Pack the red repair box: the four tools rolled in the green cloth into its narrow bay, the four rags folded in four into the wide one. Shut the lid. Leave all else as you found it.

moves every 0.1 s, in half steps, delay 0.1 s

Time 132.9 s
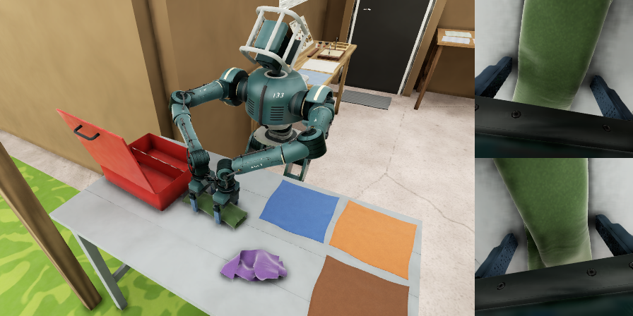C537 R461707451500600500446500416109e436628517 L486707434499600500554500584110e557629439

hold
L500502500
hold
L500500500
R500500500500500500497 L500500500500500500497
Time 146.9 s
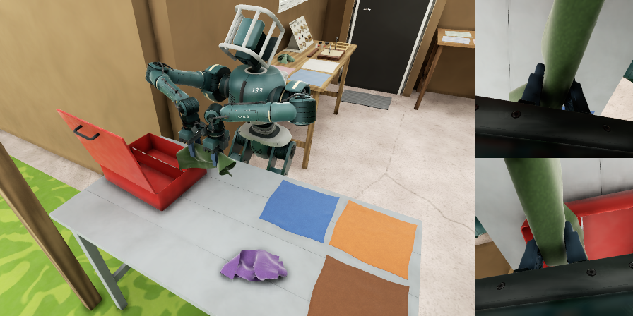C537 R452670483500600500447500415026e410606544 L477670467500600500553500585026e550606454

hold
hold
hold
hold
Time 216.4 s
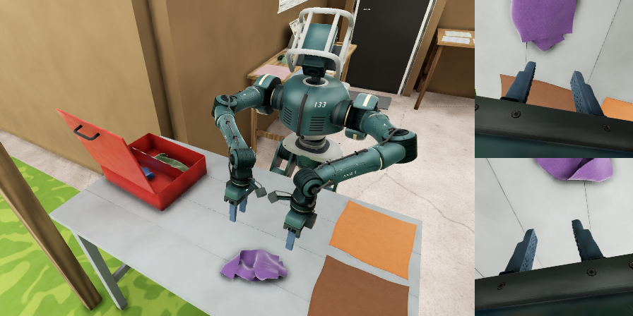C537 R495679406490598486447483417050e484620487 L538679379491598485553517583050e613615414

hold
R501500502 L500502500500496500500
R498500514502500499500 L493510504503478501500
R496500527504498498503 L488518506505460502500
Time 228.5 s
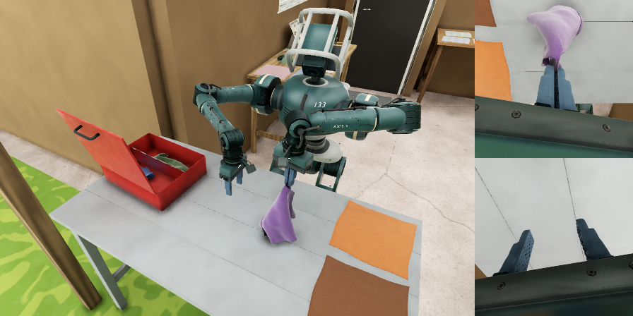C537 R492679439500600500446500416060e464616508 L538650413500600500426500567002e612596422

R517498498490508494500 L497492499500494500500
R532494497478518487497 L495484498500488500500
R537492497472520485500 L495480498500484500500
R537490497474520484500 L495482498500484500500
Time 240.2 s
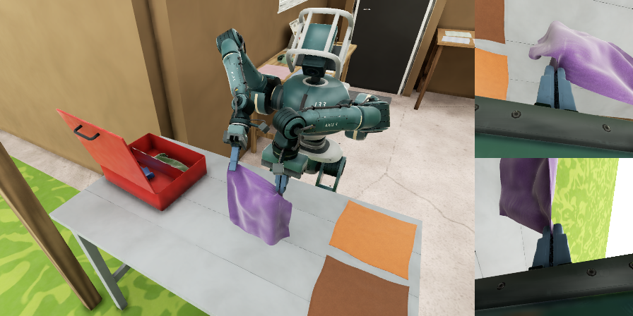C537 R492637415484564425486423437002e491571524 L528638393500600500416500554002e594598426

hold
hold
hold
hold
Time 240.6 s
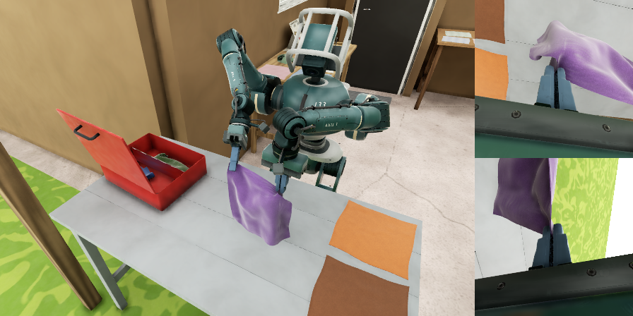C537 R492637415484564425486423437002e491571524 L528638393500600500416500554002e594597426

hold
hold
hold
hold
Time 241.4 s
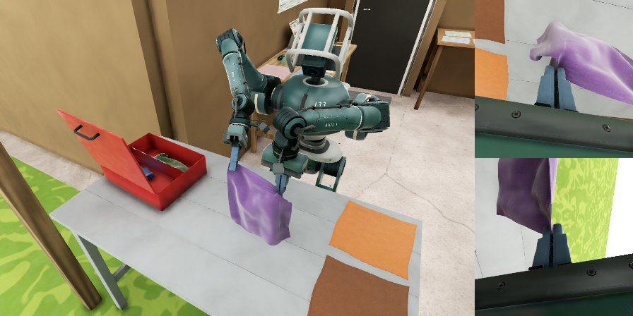C537 R492637415484564425486423437002e491571524 L528638393500600500416500554002e594597426

hold
hold
hold
hold
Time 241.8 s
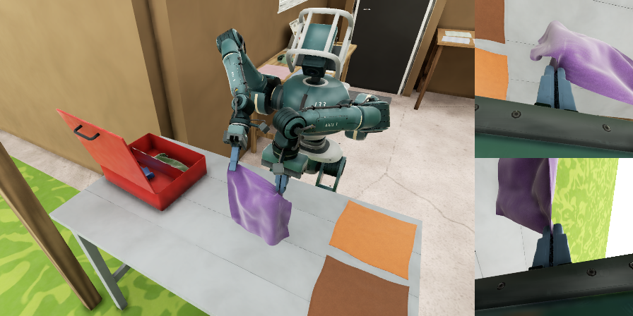C537 R492637415484564425486423437002e491571524 L528638393500600500416500554002e594597426

hold
hold
hold
hold
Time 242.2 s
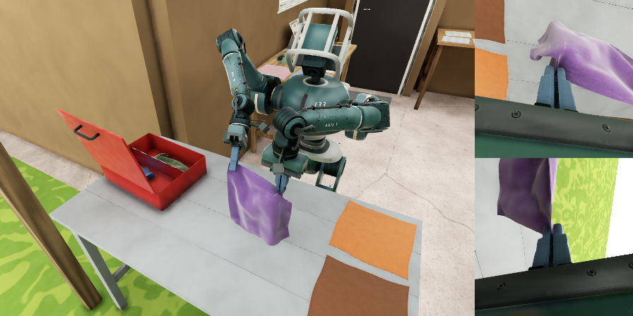C537 R492637415484564425486423437002e491571524 L528638393500600500416500554002e594597426

hold
hold
hold
hold
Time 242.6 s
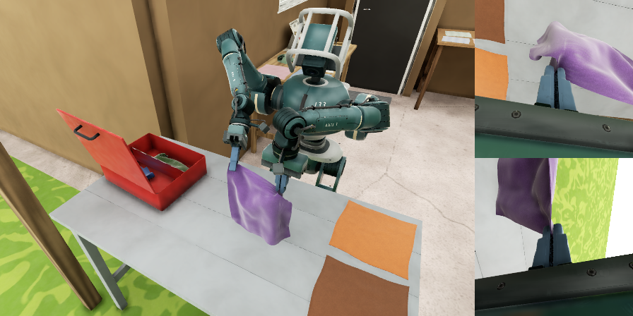C537 R492637415484564425486423437002e491571524 L528638393500600500416500554002e594597426

hold
hold
hold
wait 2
R492522493500498500500e477518489 L492524493
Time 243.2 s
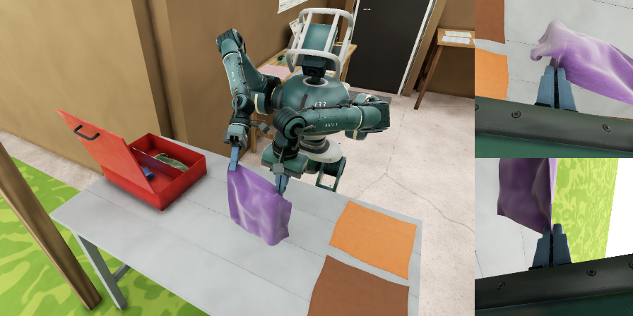C537 R492637415484564425486423437002e491571524 L528638393500600500416500554002e594597426

R485542488500496500500e452538482 L486548489
R488552499502496499500e452538489 L490558503
R500550518502496499500e458532501 L502552521
R516542535e456530511 L516542535500500500500
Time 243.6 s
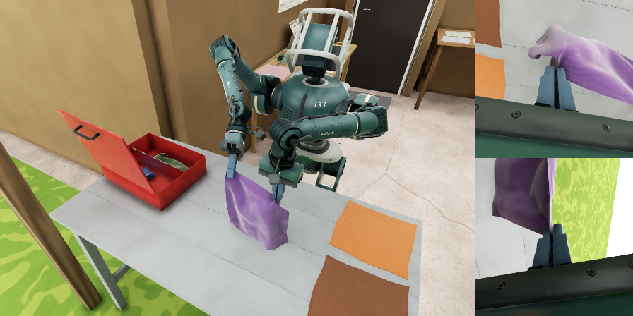C537 R490646415486565425487424436002e481578522 L526647393500600500416500554002e595601424

R520538544503500501500e451534514 L521538541
R521536545504500500500e449540515 L523536545
R523538545e451546514 L524536546
R522540543e460544509 L523538545e531496495
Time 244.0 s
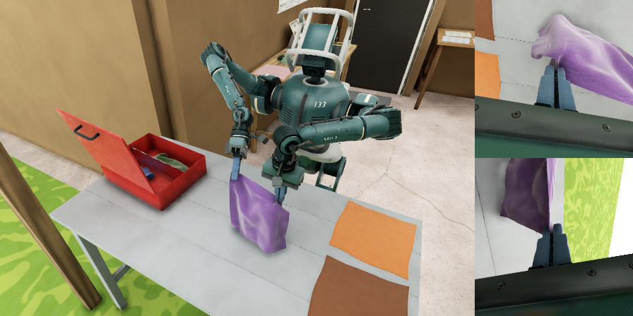C537 R495654424486566426488425435002e471586525 L531656402500600499416500554002e604600421

R521542541504500500500e473530505 L522540543e527496495
R520542539 L520542539e523502493
R520546539 L521544536e520506492
R520550539502500499500 L521548536e519508493
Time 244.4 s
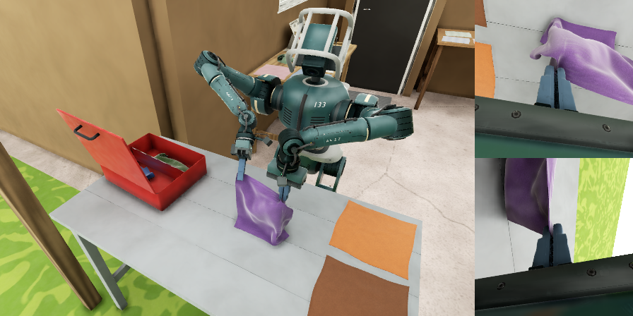C537 R499663433486567428487426434002e466592525 L535665411500600500416500554002e610600420

R518548536504500500500 L521546536e515508494
R519546537 L521546536e512510494
R521546536 L520546535e511508495
R521546536504500498500 L521548536
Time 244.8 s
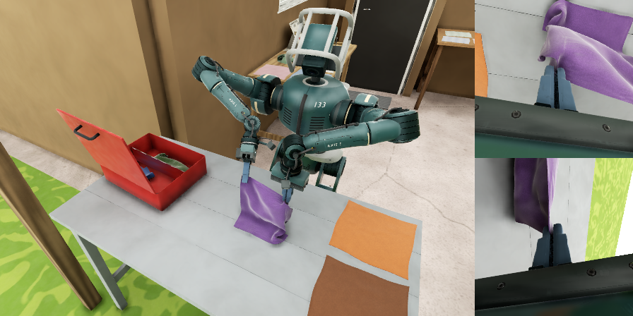C537 R504673441486569429487427432002e464597523 L539675419499600500416500554002e613602419

R519548537 L521546536
R519548537 L519544537
R518546536503498501500 L518546536
R518548536504498500500e486548485 L520548535
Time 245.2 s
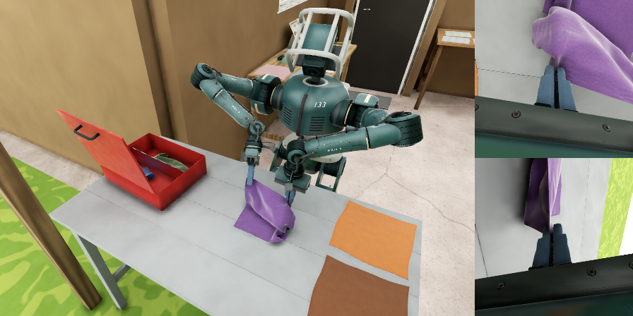C537 R508683449487570430487429431002e462604519 L544685427499600500416500554002e614604417

R518548536506500499500e484556486 L520548535
R518550536 L518548536
R517550534504500500500 L518548536
R517548534506500499500e496548484 L517548534501500497500
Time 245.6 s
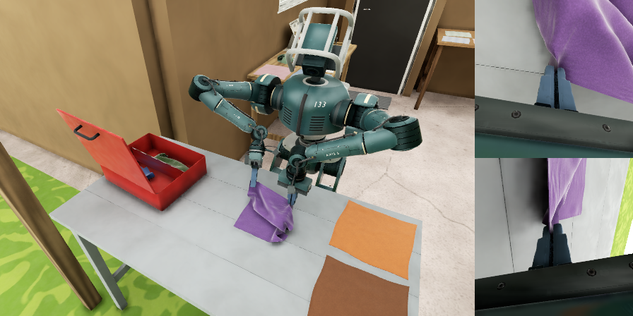C537 R512694456487572432487431429002e459615516 L548695434499600500416500554002e613607416

R516542532e490558494 L515544530
R514532527e493546495 L513534525500500500500
R511522517e497532495 L512524519
R510516515e501520493 L510520515e492502502
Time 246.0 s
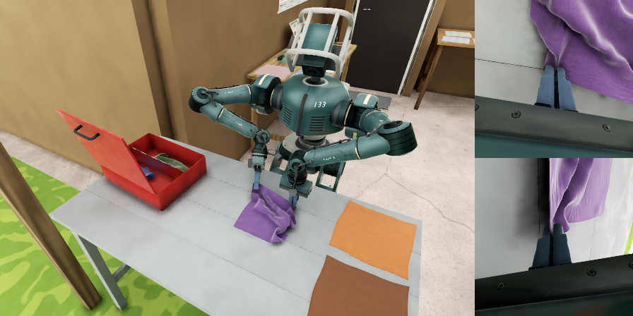C537 R515702462488574434486433427002e458625514 L551703440500600500416500554002e610610416

R509514513 L509520513
R505510509 L506512508
R502504504
hold
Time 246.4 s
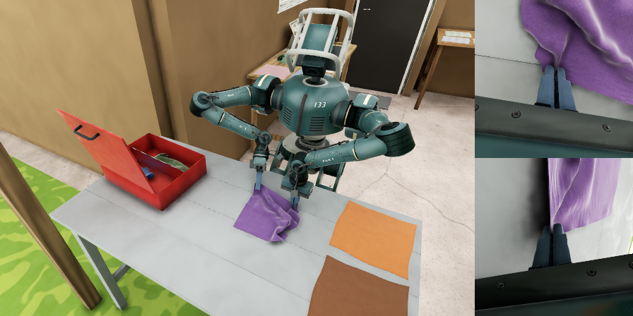C537 R517704465488574434486433427002e459628513 L552707443500600500416500554002e609610416

hold
L499504498
L501506497500500500510
L505504497500500500507
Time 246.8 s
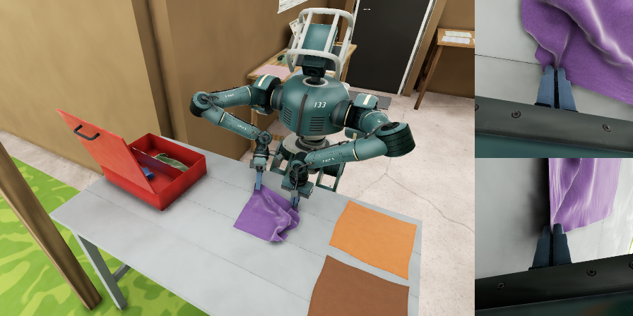C537 R517704465488574434486433427002e459628513 L552707442500600500416500554002e609611416

L509502495500500500514
L508500494
L508500494500500500519
L508500494
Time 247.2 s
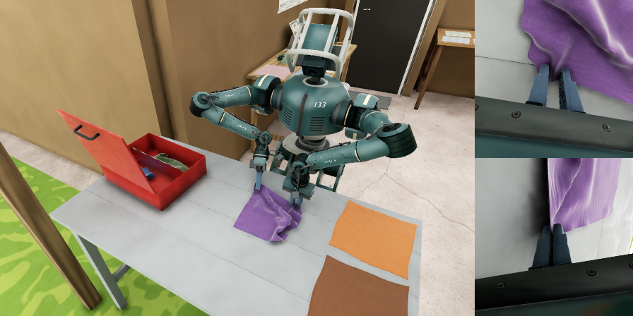C537 R517704465487574434486433427002e459628513 L554707441500600500416500554024e611611415

L508500494500500500511e513510495
L509500495e515510494
L511502495500500500511
L510500493
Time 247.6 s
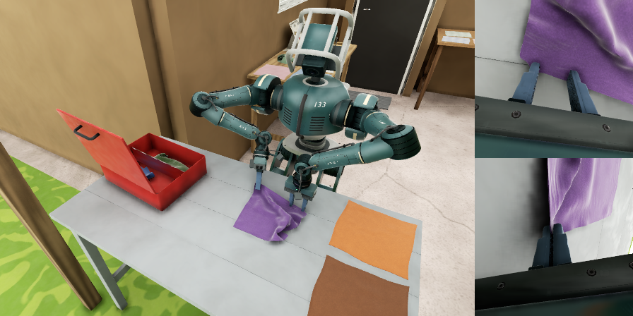C537 R517704465487574434486433427002e459627513 L556707440500600500416500554044e614612414

L508498494499500498503
L506482495
L504464494500504500503
L502452486501520502500
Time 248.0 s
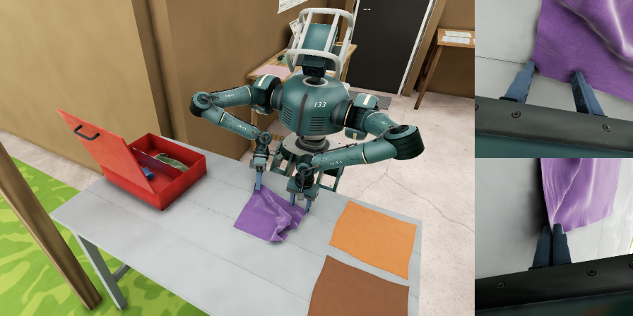C537 R517704465487574434486433427002e459628513 L557705439500600500416500554054e617610415

L500448478500536500503
L501450470500546500500
L501452470500552500500e528484506
L500460469500554500500e521488505
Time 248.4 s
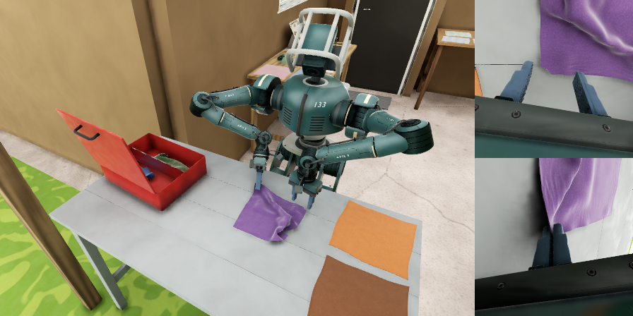C537 R517704465488574434486433427002e459628513 L558694434500600500434500575057e624607416

L495466469498554501500e515494503
L493476470500554500500e509502500
L492484471500554500503
L490490471500556500500
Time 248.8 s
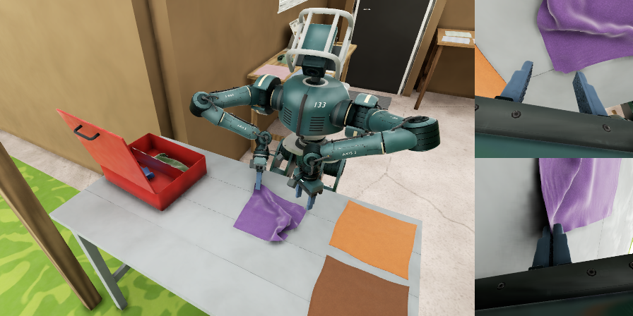C537 R517704465487574434486433427002e459627513 L557687427500600500468500595057e626607416

L490492471498554501500
L489492470498554501500
L489494470498554501500e495504498
L487494471500554500500
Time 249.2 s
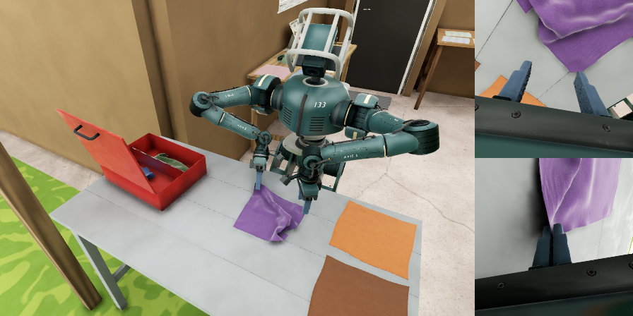C537 R517704465487574434486433427002e459627513 L555686421500600500508500600060e626609415

L487494471500554500500
L489494470498554501500
L490494471498550501500
L494496483500530500500
